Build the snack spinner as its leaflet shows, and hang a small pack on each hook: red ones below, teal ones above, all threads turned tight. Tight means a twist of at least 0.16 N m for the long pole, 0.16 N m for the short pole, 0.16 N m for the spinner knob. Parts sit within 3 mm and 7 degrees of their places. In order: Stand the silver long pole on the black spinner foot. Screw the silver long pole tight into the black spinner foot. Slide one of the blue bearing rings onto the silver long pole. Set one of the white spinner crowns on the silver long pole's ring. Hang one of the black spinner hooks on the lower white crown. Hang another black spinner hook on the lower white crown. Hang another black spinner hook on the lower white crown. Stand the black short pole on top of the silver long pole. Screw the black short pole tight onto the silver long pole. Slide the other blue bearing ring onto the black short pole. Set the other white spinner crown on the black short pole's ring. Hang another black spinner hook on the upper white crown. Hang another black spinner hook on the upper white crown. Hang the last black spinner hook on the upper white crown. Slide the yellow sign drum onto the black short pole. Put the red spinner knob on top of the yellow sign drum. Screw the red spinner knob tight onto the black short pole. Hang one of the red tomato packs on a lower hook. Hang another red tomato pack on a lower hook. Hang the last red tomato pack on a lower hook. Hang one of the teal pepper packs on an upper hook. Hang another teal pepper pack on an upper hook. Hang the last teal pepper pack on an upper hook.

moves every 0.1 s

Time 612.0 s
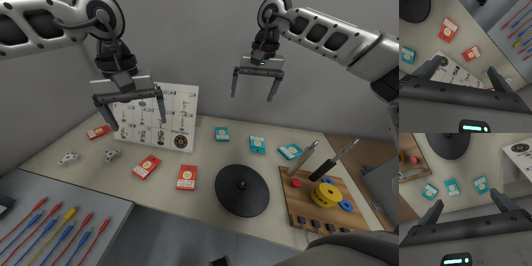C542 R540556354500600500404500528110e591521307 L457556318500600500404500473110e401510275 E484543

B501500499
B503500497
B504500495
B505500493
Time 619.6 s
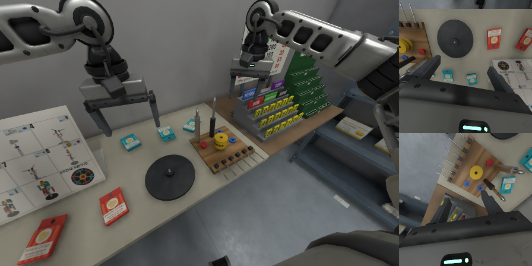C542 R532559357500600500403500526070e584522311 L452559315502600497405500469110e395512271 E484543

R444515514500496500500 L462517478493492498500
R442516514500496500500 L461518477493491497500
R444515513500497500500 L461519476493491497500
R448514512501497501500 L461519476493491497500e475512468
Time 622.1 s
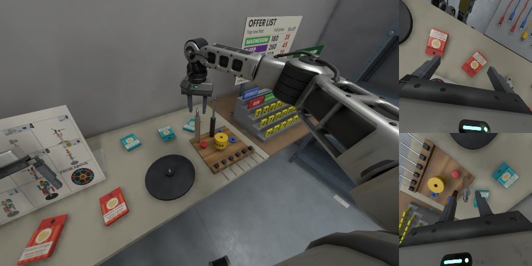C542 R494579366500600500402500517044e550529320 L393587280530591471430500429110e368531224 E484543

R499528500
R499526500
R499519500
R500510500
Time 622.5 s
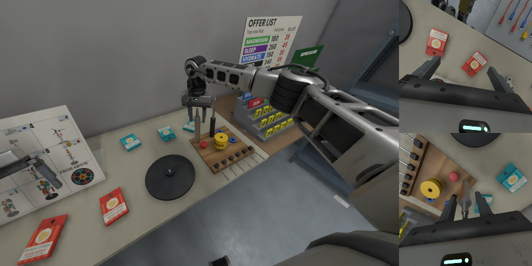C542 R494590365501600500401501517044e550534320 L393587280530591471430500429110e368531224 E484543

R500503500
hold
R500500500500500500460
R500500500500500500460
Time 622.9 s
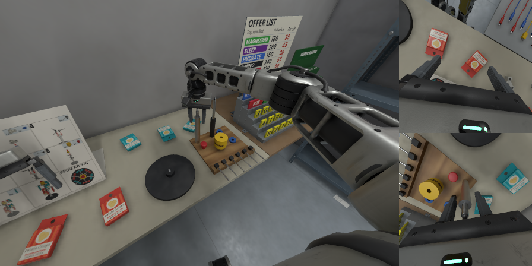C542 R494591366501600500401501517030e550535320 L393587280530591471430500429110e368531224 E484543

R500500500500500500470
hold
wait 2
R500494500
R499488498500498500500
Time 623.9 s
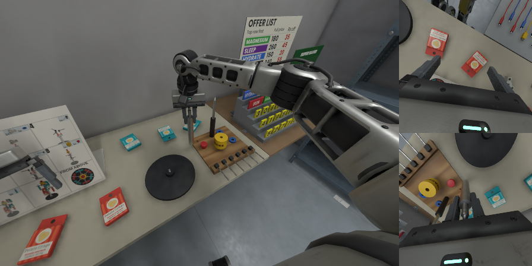C542 R485583353500600500402500479025e550531320 L393587280530591471430500429110e368531224 E484543

R463489449500456500500
R463490449500456500500
R464491451499457500500
R467491454499460500500
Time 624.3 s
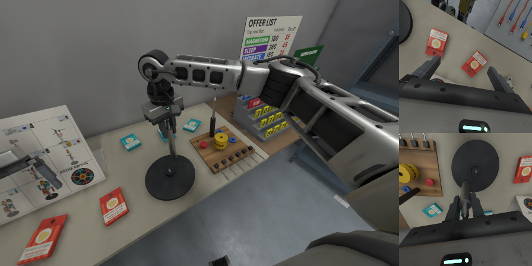C542 R469579331500600500437500422025e541529320 L393587280530591471430500429110e368531224 E484543

R475493465500470500500
R484496479500482500500
R493498491500492500500
hold
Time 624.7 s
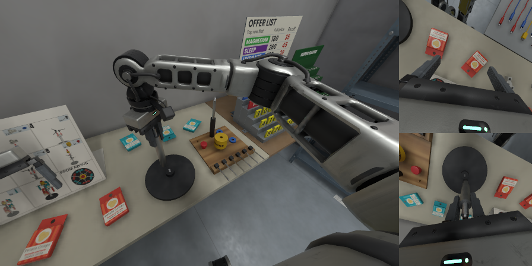C542 R463577322500600500458500409025e535528319 L393587280530591471430500429110e368531224 E484543

hold
R500499500499500500500
hold
R500500500
hold
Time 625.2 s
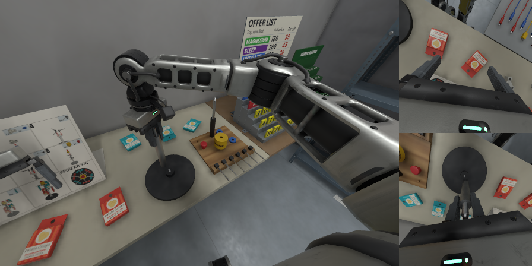C542 R463577322500600500458500409025e534528319 L393587280530591471430500429110e368531224 E484543

hold
R503502498
R506504497
R509507496501500500500
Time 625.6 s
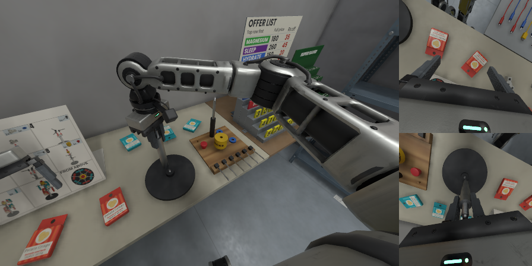C542 R465579322500600500458500409025e536529319 L393587280530591471430500429110e368531224 E484543

R510509495
R507509497
R503508499
R501508500
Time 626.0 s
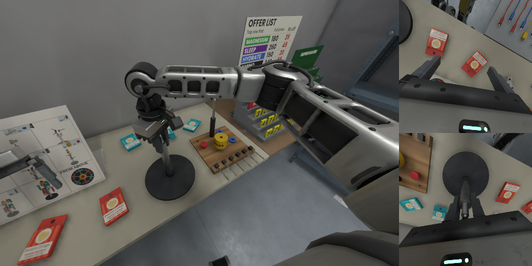C542 R467583320500600500458500409025e539531320 L393587280530591471430500429110e368531224 E484543

R500507500
R500505500
R500502500
R501501500
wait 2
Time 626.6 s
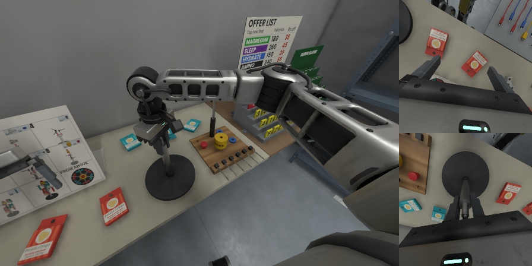C542 R467584320500600500458500409025e539532320 L393587280530591471430500429110e368531224 E484543

R500501500500524500500
R500501500500547500500
R501501500500554500500
R501501500500555500500e501499500
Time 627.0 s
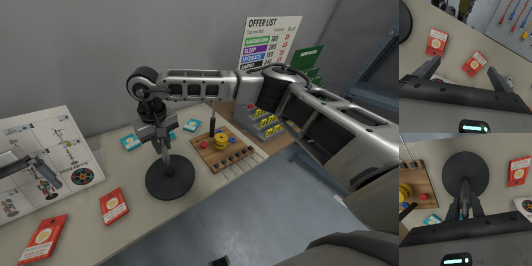C542 R467584320500600500416500446025e539533320 L393587280530591471430500429110e368531224 E484543

R500501500500555500500
R500501500500555500500
R500501500500555500500
R500501500500555500500
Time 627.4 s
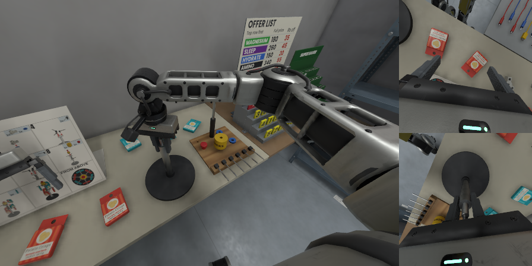C542 R467585320500600500404500527025e539533320 L393587280530591471430500429110e368531224 E484543

R500501500500555500500
R500501500500555500500
R500501500500555500500
R500501500500555500500
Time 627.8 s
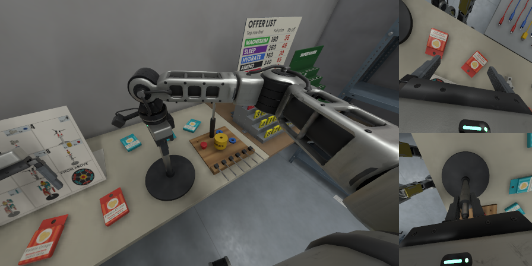C542 R467585320500600500456500590025e539534320 L393587280530591471430500429110e368531224 E484543

R500501500500555500500
R500501500500555500500
R500501500500555500500e499499500
R500501500500555500500
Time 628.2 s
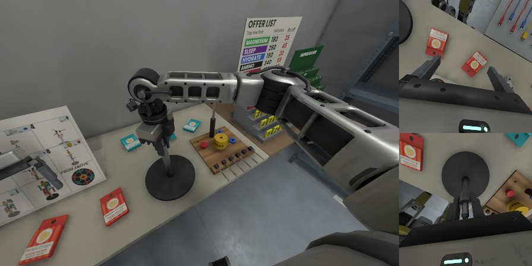C542 R467586320500600500538500592025e539534320 L393587280530591471430500429110e368531224 E484543

R500501501500555500500
R500501501500555500500
R500501501500555500500
R500501501500555500500
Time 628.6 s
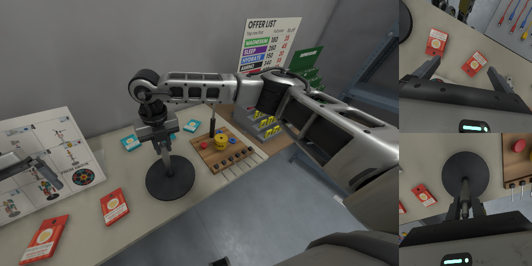C542 R467586320500600500594500533025e539534320 L393588280530591471430500429110e368531224 E484543

R500501501500555500500
R500501501500555500500
R500501501500555500500e499500500
R500501501500555500500
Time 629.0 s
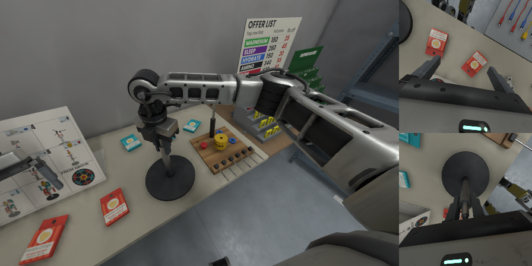C542 R467586320500600500587500451025e539535320 L393588280530591471430500429110e368531224 E484543

R500501501500555500500
R501501501500551500500
R501501500500532500500
R501501500500511500500
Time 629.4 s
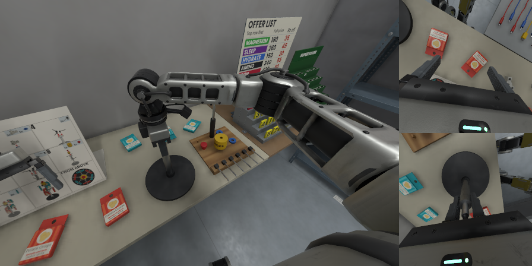C542 R467586320500600500536500407025e539535320 L393588280530591471430500429110e368531224 E484543

hold
hold
R500499500500500500500
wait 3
R500500500500500500511
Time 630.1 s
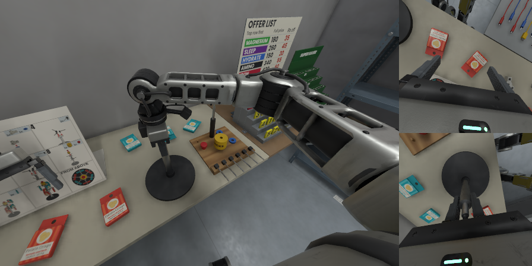C542 R467586320500600500534500406025e539535320 L393587280530591471430500429110e368531224 E484543

hold
hold
hold
R500500500500490500500
R500501500500468500500
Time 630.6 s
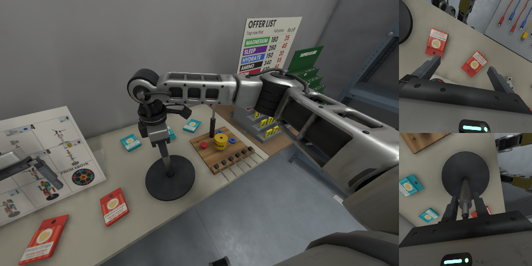C542 R467586320500600500540500408036e539535320 L393587280530591471430500429110e368531224 E484543

R501502500500451500500
R501501501500445500500
R500500501500444500500
R500500500500444500500
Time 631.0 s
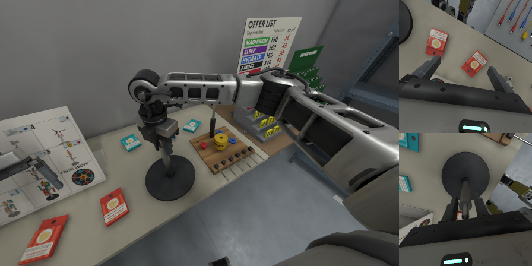C542 R467586320500600500594500465036e539535320 L393587280530591471430500429110e368531224 E484543

R500500500500444500500
R500500500500444500500
R500500500500444500500
R500500500500444500500
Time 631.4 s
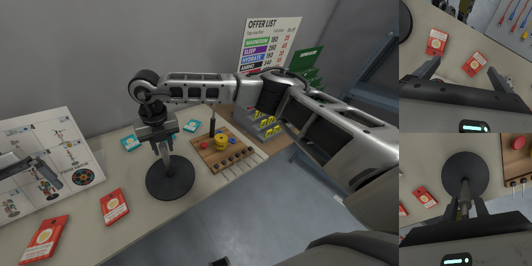C542 R467586320500600500588500548036e539534320 L393587280530591471430500429110e368531224 E484543

R500500500500444500500
R500500500500444500500
R500500500500444500500
R500500500500444501500
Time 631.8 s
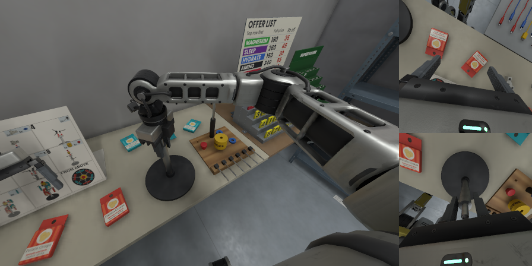C542 R467586320500600500521500598036e539534320 L393587280530591471430500429110e368531224 E484543

R499500500500444501500
R500500500500444500500
R500500500500444499500
R500500500500444500500
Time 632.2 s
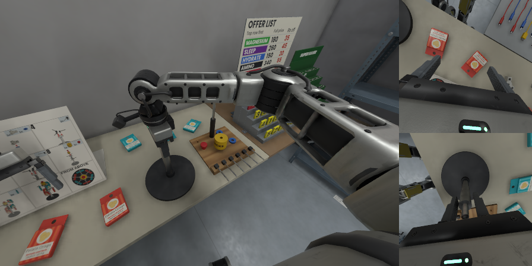C542 R467586320500600500439500579036e539533320 L393587280530591471430500429110e368531224 E484543

R500500500500444500500
R500500500500444500500
R500500500500444500500
R500500500500444500500
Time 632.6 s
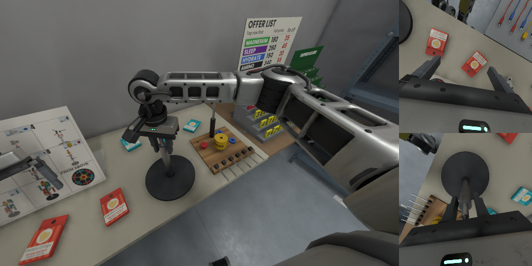C542 R467586320500600500400500505036e539533320 L393587280530591471430500429110e368531224 E484543

R501500500500444500500
R500500500500443500500
R500500500500452500500
R500500500500475500500
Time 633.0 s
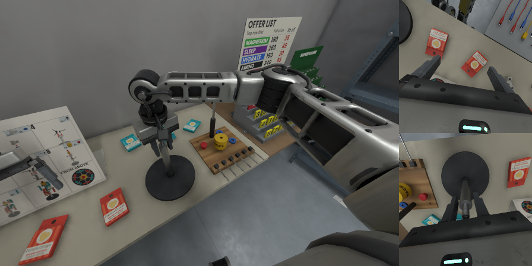C542 R467586320500600500428500431036e539533320 L393587280530591471430500429110e368531224 E484543

hold
hold
R500500500500500500465
hold
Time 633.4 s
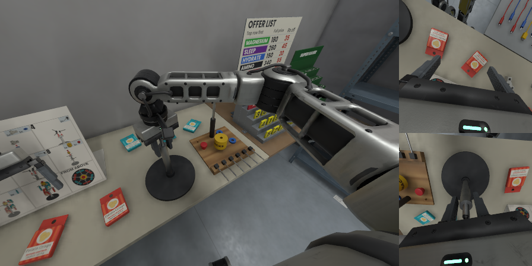C542 R467586320500600500432500427027e540533320 L393587280530591471430500429110e368531224 E484543

hold
hold
R500500501500502500500
R500500501501520500500
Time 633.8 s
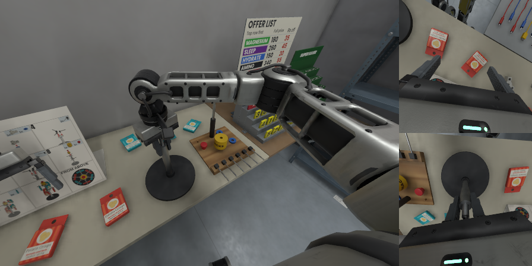C542 R467586320500600500431499427025e539533320 L393587280530591471430500429110e368531224 E484543

R500500500501542500500
R500500500500553500500
R500500500500556500500
R500500500500556500500
